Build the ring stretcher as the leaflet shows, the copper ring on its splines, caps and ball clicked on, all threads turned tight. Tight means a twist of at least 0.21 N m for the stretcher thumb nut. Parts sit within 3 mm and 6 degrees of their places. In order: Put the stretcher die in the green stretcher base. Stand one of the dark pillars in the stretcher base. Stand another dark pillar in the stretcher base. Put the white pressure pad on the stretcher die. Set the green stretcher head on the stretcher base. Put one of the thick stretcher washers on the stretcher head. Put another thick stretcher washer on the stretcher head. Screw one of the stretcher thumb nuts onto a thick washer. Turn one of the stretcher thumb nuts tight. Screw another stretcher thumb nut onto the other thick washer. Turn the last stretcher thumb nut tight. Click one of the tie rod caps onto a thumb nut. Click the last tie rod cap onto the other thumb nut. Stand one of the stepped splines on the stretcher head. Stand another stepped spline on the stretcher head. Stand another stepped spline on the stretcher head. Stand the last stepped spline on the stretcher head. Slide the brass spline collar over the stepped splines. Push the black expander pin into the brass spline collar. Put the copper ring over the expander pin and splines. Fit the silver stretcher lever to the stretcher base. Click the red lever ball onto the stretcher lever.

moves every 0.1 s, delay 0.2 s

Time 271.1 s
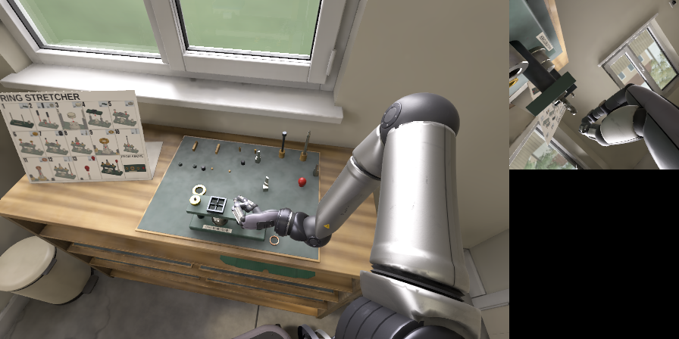C551 R489635327445504583416500445000t513534604i515543605m506537557r492535551e556560312 E480551

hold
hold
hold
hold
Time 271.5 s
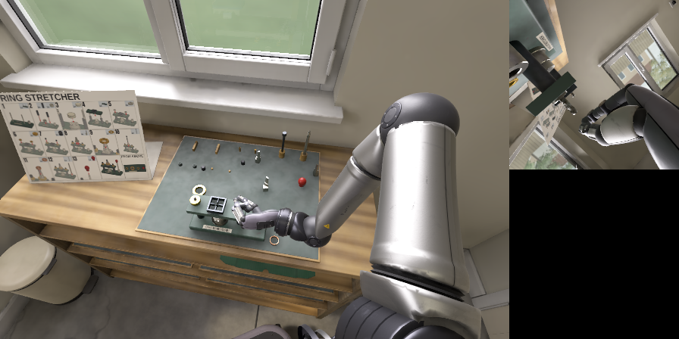C551 R489635327445504583416500445000t513534604i515543605m506537557r492535551e556560312 E480551

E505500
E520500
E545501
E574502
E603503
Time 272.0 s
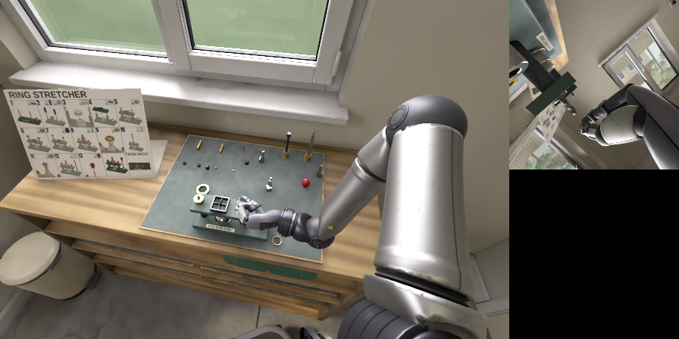C551 R495635328451504587413500451000t513534604i515543605m506537557r492535551e561560308 E484551

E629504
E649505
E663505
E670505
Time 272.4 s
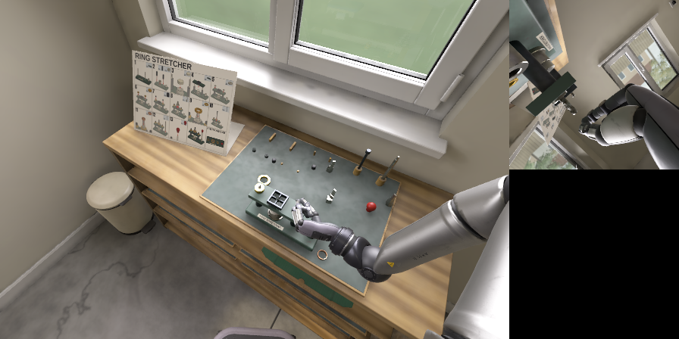C552 R535634321490504599401500490000t513534604i515543605m506537557r492535551e587560276 E507552

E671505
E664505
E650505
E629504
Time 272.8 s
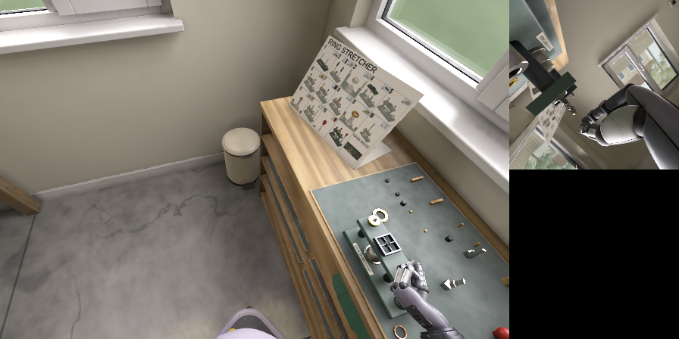C553 R586634275558504581419500558000t513534604i515543605m506537557r492535551e596560206 E549553

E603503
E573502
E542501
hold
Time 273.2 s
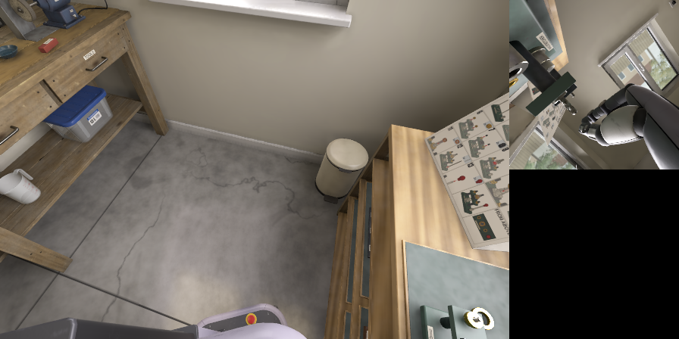C554 R597634223592504540460500592000t513534604i515543605m506537557r492535551e570559160 E580554

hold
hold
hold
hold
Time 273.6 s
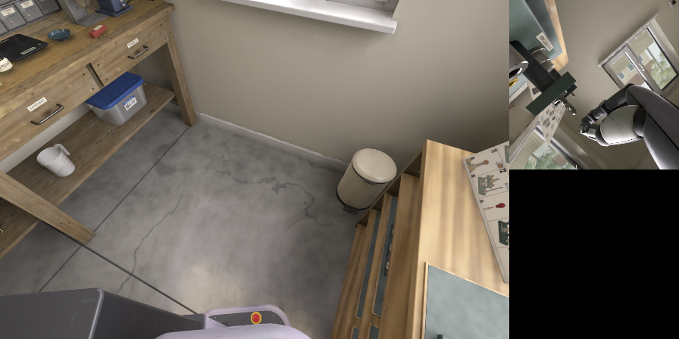C554 R596634213595504530470500595000t513534604i515543605m506537557r492535551e562559153 E586554

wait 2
B500506500
B499517500
B499529500
B498539500
B498547501
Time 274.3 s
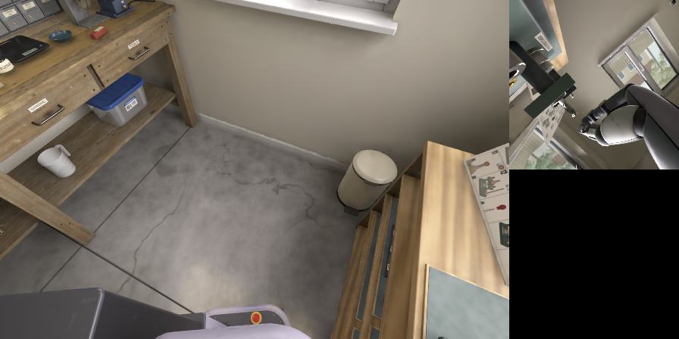C554 R595634214595504530470500595000t513534604i515543605m506537557r492535551e562559155 E586554

B497555501
B497561501
B497566500
B497568500
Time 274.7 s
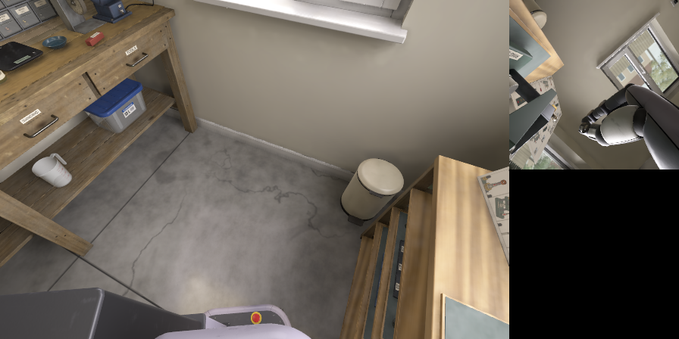C554 R595634213595504530470500595000t513534604i515543605m506537557r492535551e562559153 E586554

B497568501
B497567501
B497563500
B498558500
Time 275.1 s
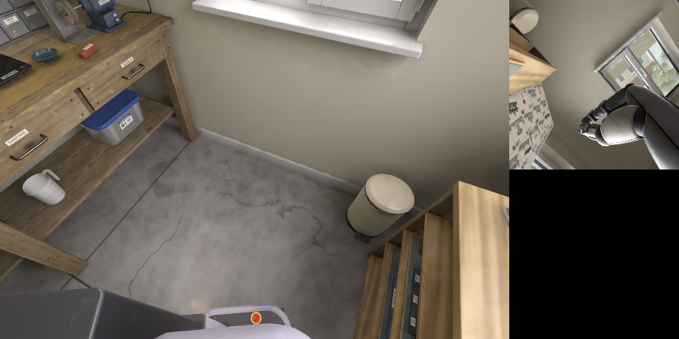C554 R596633213595504530470500595000t513534604i515543605m506537557r492535551e562559152 E586554

B498551501
B498543501
B498533500
B499522500
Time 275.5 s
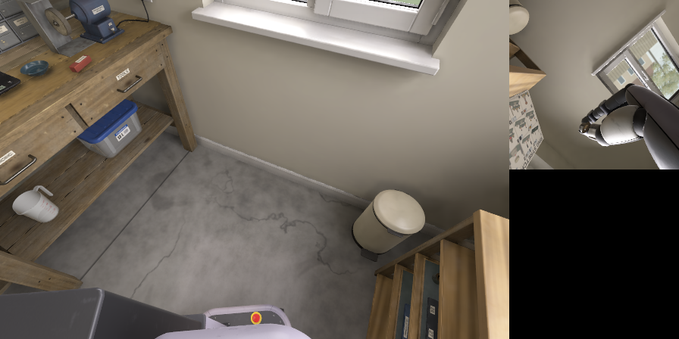C555 R596633212595504530470500595000t513534604i515543605m506537557r492535551e562559152 E586554

B500510500
B499503498
B497502492
B495505484
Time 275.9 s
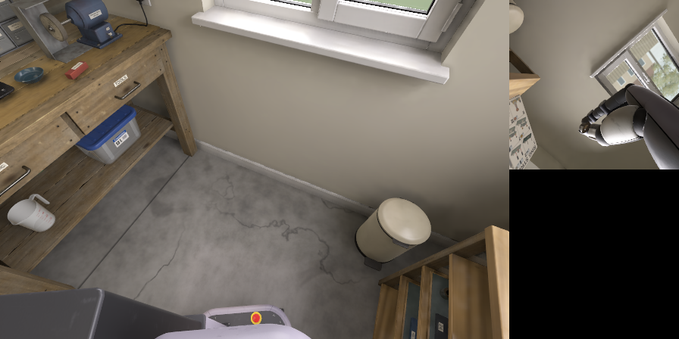C555 R596633212595504530470500595000t513534604i515543605m506537557r492535551e562559151 E586554

B493507476
B490510469
B488513461
B486515454
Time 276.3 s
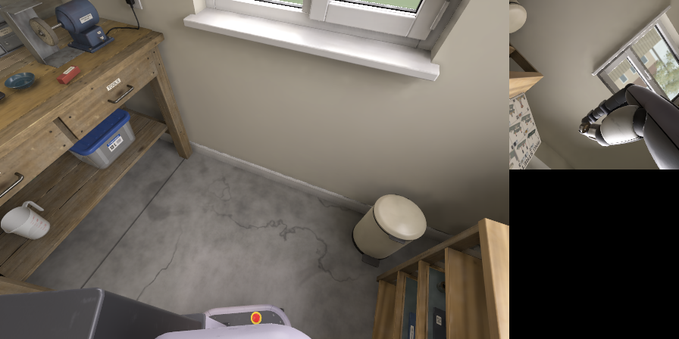C554 R595634213595504530470500595000t513534604i515543605m506537557r492535551e562559153 E586554

B484517448
B483519442
B481521437
B480522432
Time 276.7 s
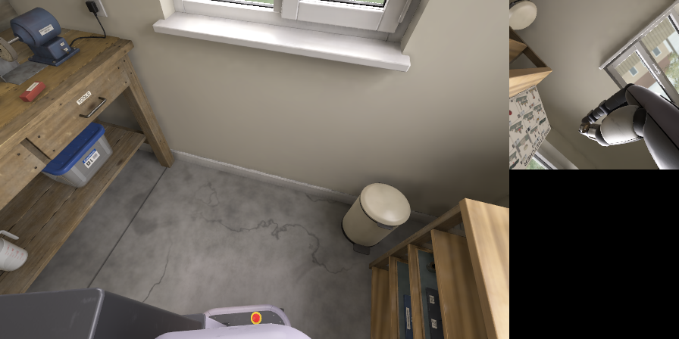C554 R595634213595504530470500595000t513534604i515543605m506537557r492535551e559559152 E586554

B478524427
B478525423
B477526420
B476527417
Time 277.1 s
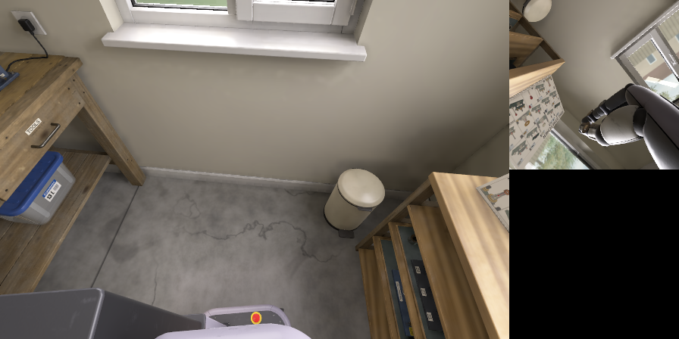C554 R595634213595504530470500595000t513534604i515543605m506537557r492535551e562559153 E586554

B475528416
B475529415
B475529414
B475528414
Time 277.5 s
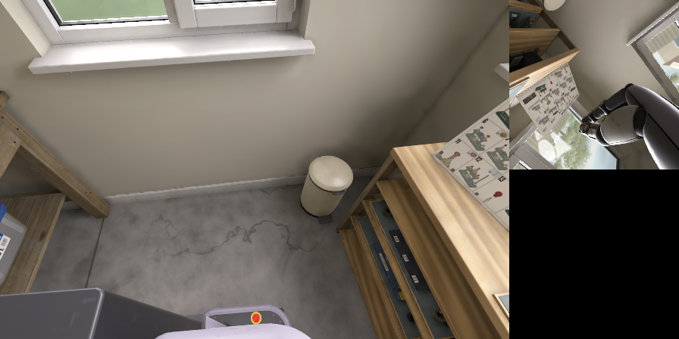C554 R596634213595504530470500595000t513534604i515543605m506537557r492535551e562559153 E586554

B476528416
B476527418
B477526420
B478525423
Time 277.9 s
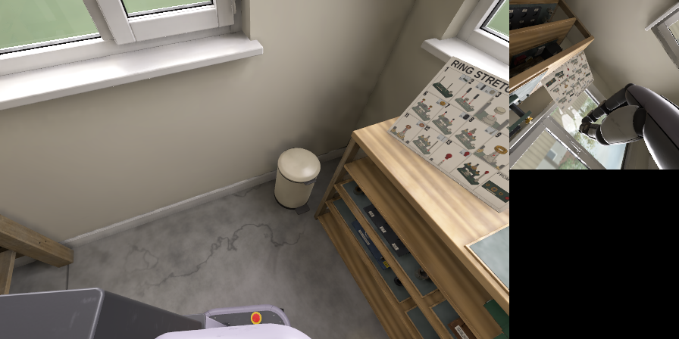C554 R596633213595504530470500595000t513534604i515543605m506537557r492535551e562559153 E586554

B479524427
B479522432
B481521437
B483519442
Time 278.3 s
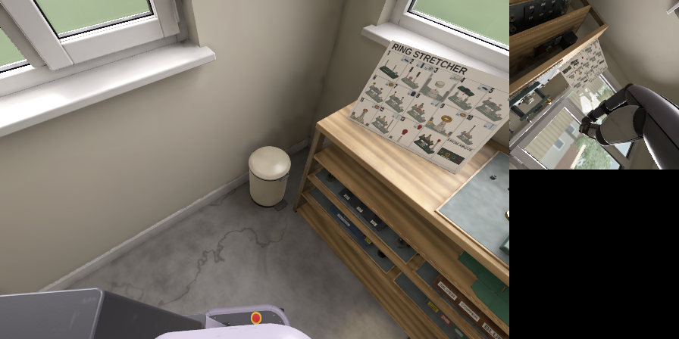C554 R596633213595504530470500595000t513534604i515543605m506537557r492535551e562559153 E586554

B484517448
B486514455
B488512462
B491510469
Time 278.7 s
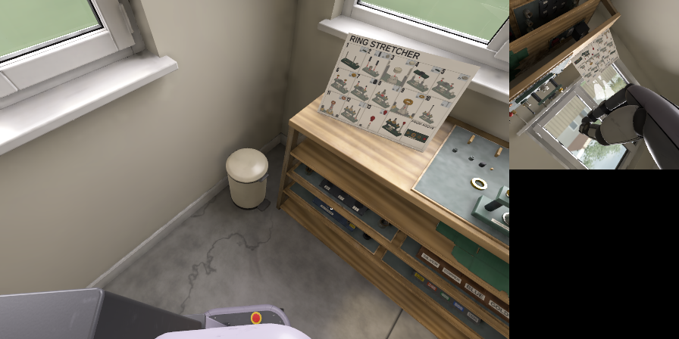C554 R596633213595504530470500595000t513534604i515543605m506537557r492535551e562559152 E586554

B493508476
B495505484
B497502492
hold
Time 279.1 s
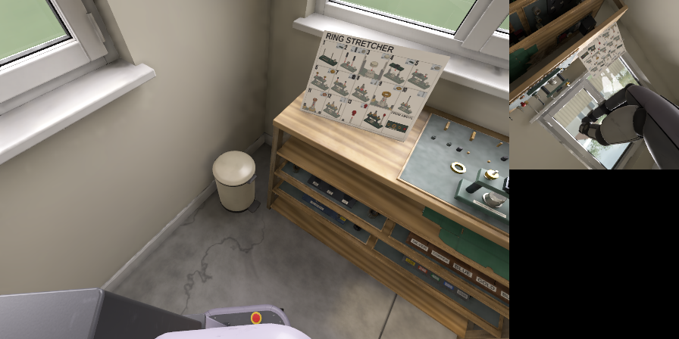C554 R596633213595504530470500595000t513534604i515543605m506537557r492535551e562559153 E586554

hold
hold
hold
hold
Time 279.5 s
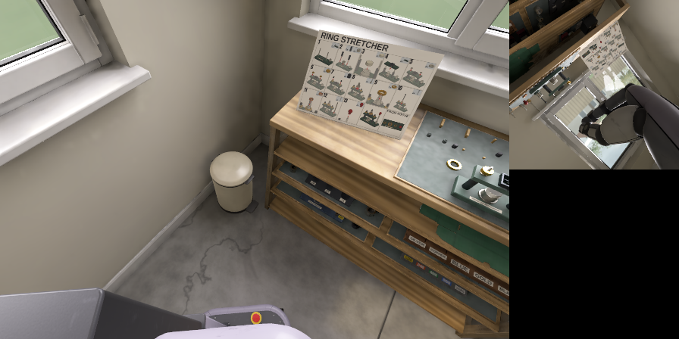C554 R596634213595504530470500595000t513534604i515543605m506537557r492535551e562559153 E586554

hold
hold
E493500
E473498
E444496
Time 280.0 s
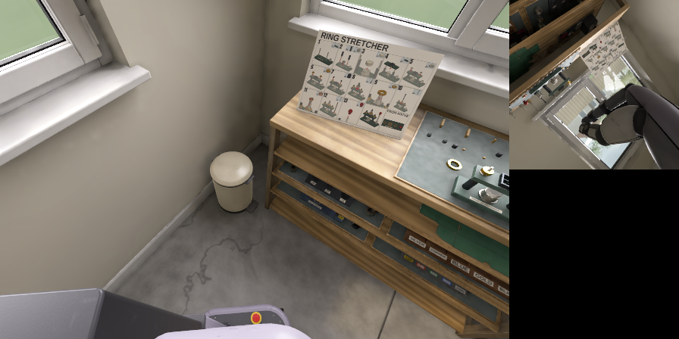C554 R596634213595504530470500595000t513534604i515543605m506537557r492535551e562559153 E586554

E412494
E383492
E360491
E345490
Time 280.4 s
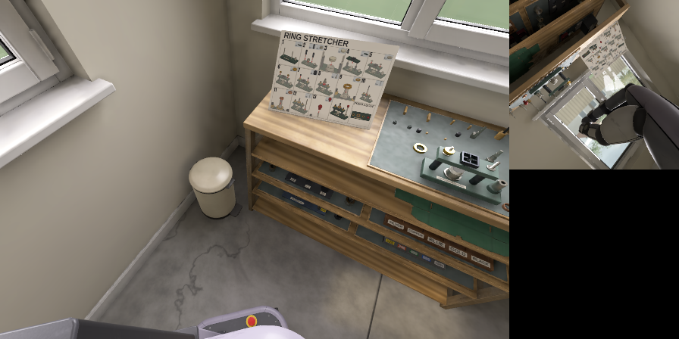C554 R597634231588504547453500588000t513534604i515543605m506537557r492535551e575560166 E575554

E339490
E342490
E354490
E375491
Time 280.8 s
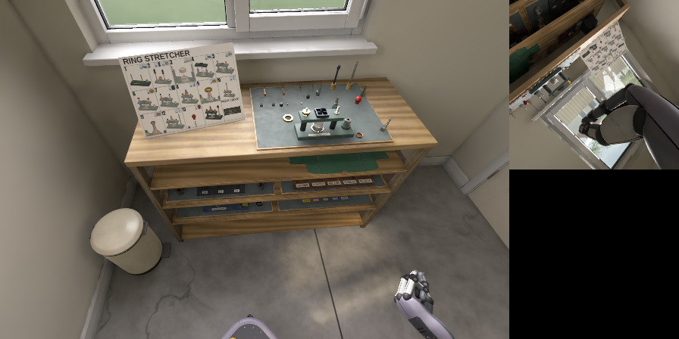C551 R578635288544504590410500544000t513534604i515543605m506537557r492535551e598560222 E539551

E403493
E437496
hold
hold
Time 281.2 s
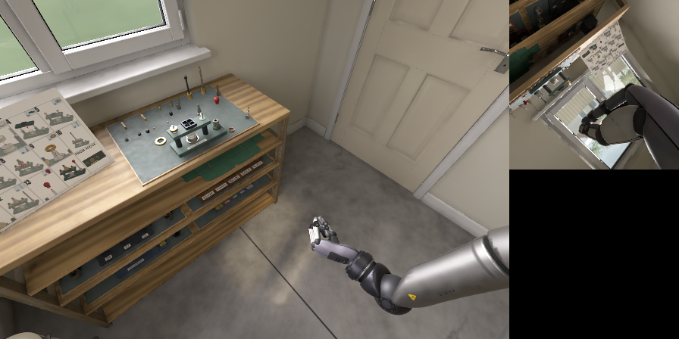C549 R534635321488504599401500488000t513534604i515543605m506537557r492535551e587561277 E507549

hold
hold
hold
hold
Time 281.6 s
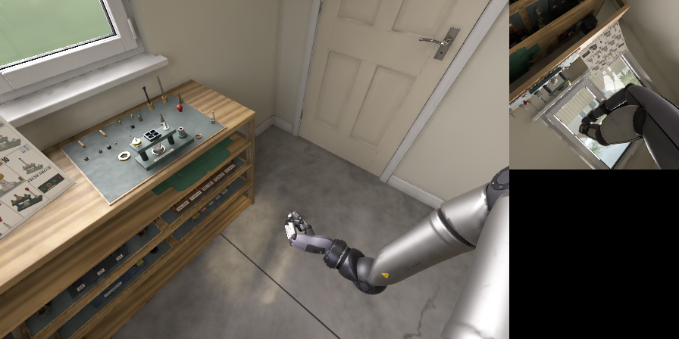C549 R523636325477504597403500477000t513534604i515543605m506537557r492535551e581561287 E500549

R499500501
R498505508
R498512516
R497520528
R497527537
R496532544e481529519
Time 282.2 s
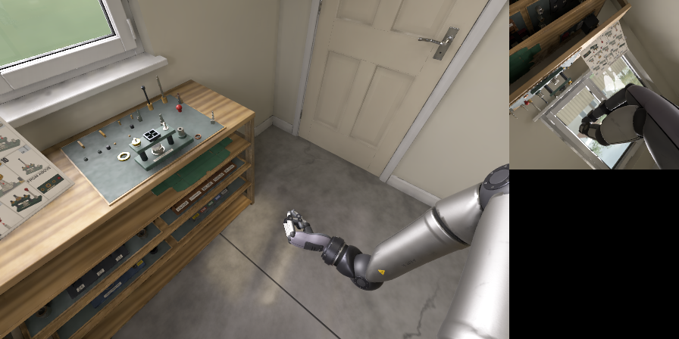C549 R523638328477504597403500477000t512534604i515543605m506537557r492535551e580563288 E500549

R496534547
R495535549
R495536549
R496535547
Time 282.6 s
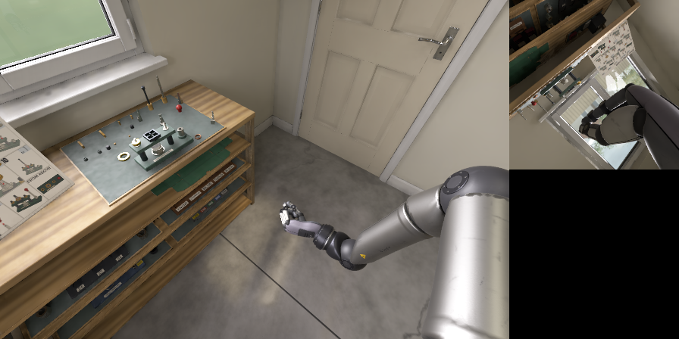C549 R522648341477503597403500477000t512534604i515543605m506537557r492535551e575571293 E500549

R496532543
R497526536
R497520528
R498512517
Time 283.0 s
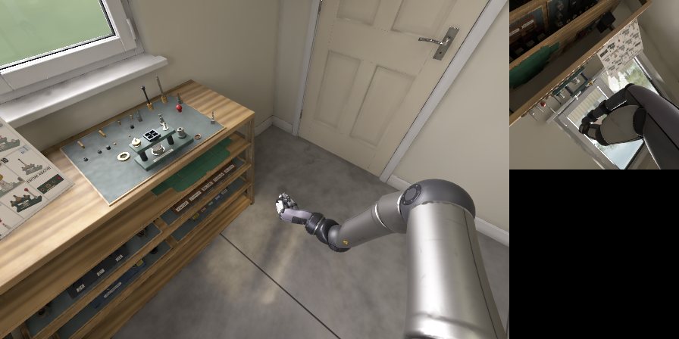C549 R521659356477503597403500477000t512534604i515543605m506537557r492535551e568583297 E500549

R498506508
hold
hold
hold
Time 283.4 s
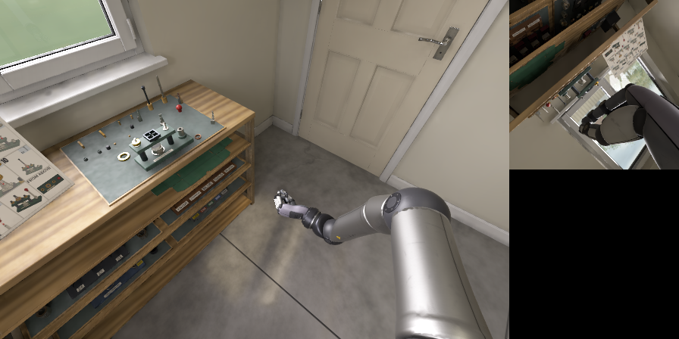C549 R521663362477504597403500477000t512534604i515543605m506537557r492535551e564590298 E500549

hold
R499500499
R499502499e497502502
R499506500e496506502
R499511500e498511501
R500515500e500516500
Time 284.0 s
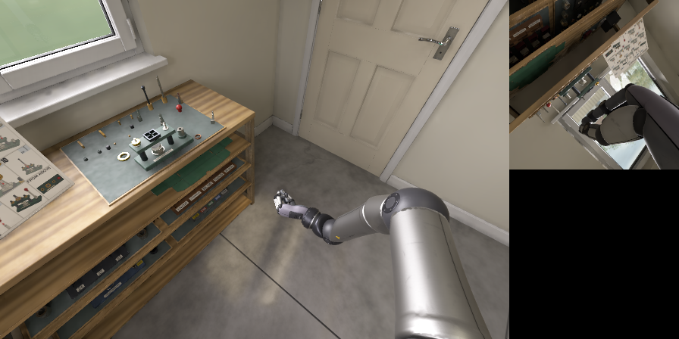C549 R521663362477504597403500477000t512534604i515543605m506537557r492535551e564590298 E500549

R500520499e500521500
R500524499e500525500
R499529499e499530500
R499533499e498534500
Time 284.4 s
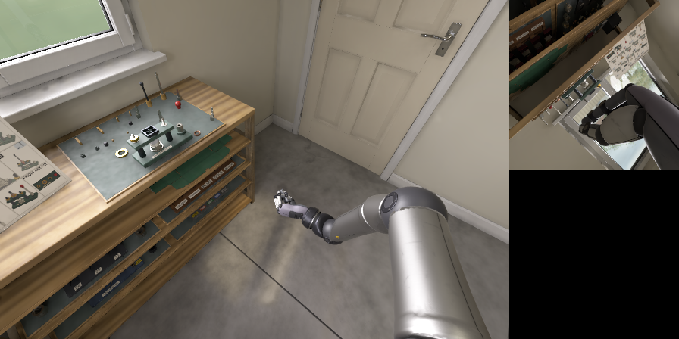C549 R521663362477504597403500477000t512534604i515543605m506537557r492535551e563589298 E500549

R499533499e499534500
R499531499e499532500
R499529500e500530500
R499529500e500530500
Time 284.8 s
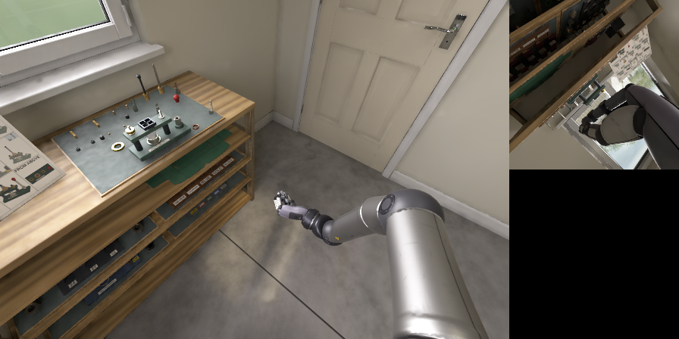C549 R521664362477504597403500477000t512534604i515543605m506537557r492535551e563590298 E500549

R499529500e500530500
R499529499e500530500
R499528499e500528500
R499528499e500529500
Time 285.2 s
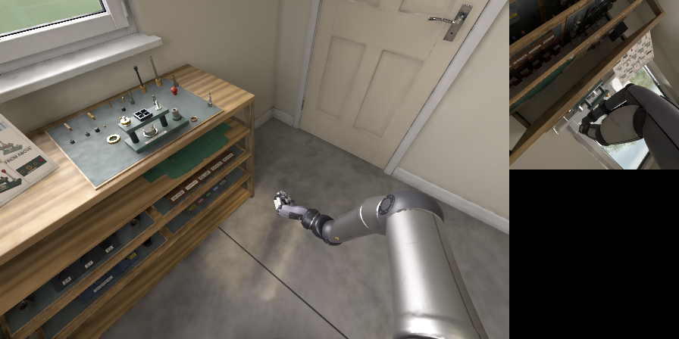C549 R521665362477504597403500477000t512534604i515543605m506537557r492535551e563590298 E500549

R499527499e500528500
R499527500e500528500
R499526500e501527500
R499528499e500529500
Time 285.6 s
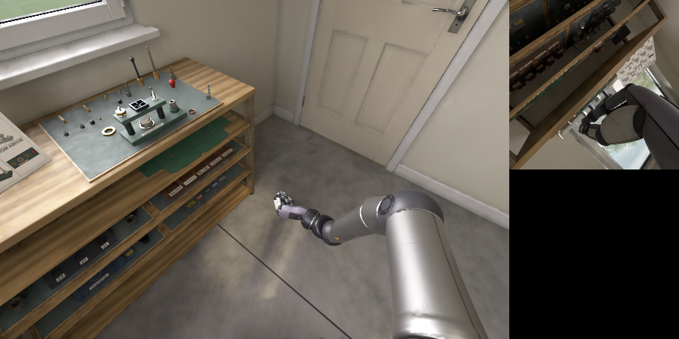C549 R521665362477504597403500477000t512534604i515543605m506537557r492535551e563591298 E500549

R500526499e501527500
R500528499e500528500
R500529500e500530500
R499529500e500530500
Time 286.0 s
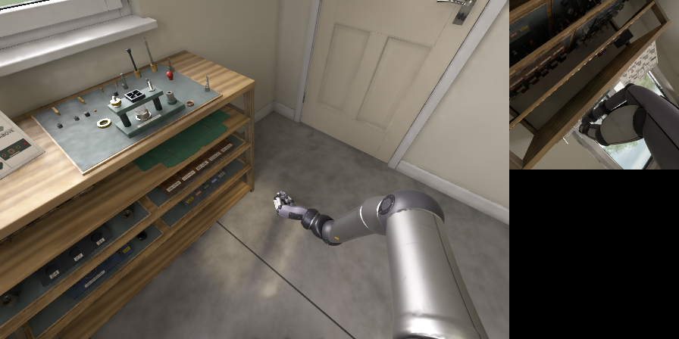C549 R521664362477504597403500477000t512534604i515543605m506537557r492535551e563591298 E500549

R499528500e500529500
R499528499e500529500
R499528499e500528500
R499529499e500529500
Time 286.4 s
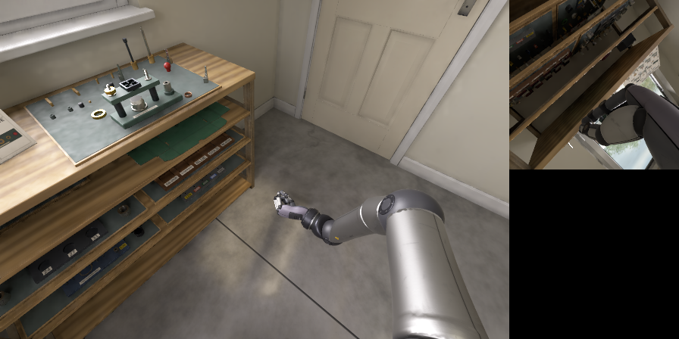C549 R521664362477504597403500477000t512534604i515543605m506537557r492535551e563590298 E500549

R499529500e500530500
R499529500e500530500
R500529500e500530500
R500529499e500529500
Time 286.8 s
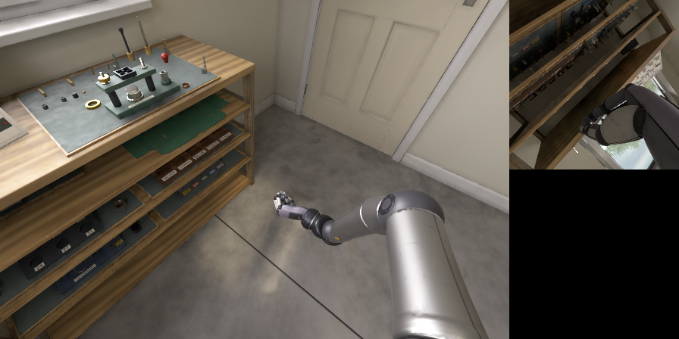C549 R521664362477504597403500477000t512534604i515543605m506537557r492535551e563590298 E500549

R500529499e500530500
R499528499e500529500
R499528500e500529500
R499529500e500530500
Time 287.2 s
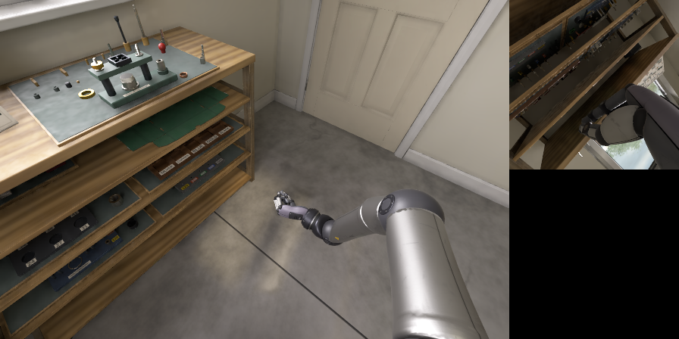C549 R521665362477504597403500477000t512534604i515543605m506537557r492535551e563590298 E500549

R499529500e500530500
R499528499e500528500
R500527499e500528500
R500525499e500526500
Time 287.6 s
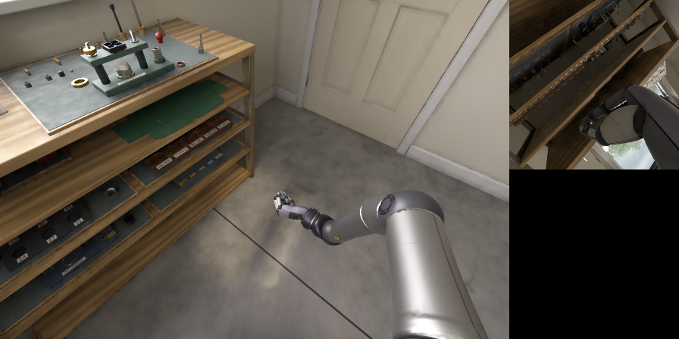C549 R520664362477504597403500477000t512534604i515543605m506537557r492535551e563592298 E500549

R500523500e500524500
R499520500e501521500
R499516500e502517501
R499511500
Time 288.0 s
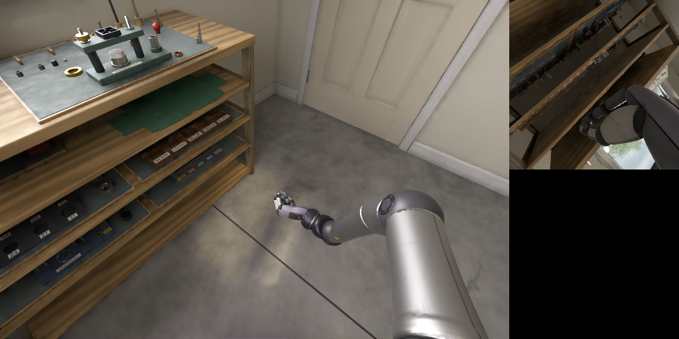C549 R521665362477504597403500477000t512534604i515543605m506537557r492535551e563591298 E500549

R500506499
R500503499
hold
hold
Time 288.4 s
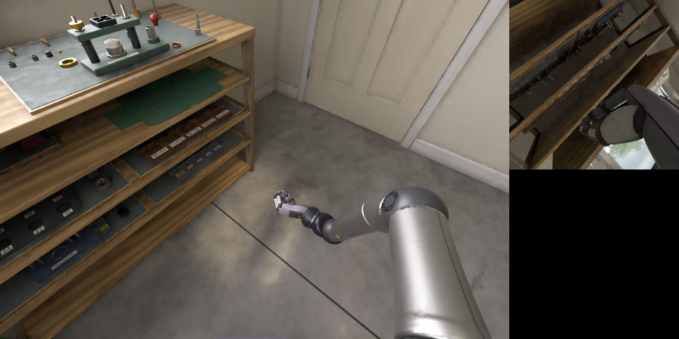C549 R521662362477504597403500477000t512534604i515543605m506537557r492535551e563589299 E500549

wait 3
R499502500e500503500
R499506500e500507500
R499510500e500511500
R500515499e500516500
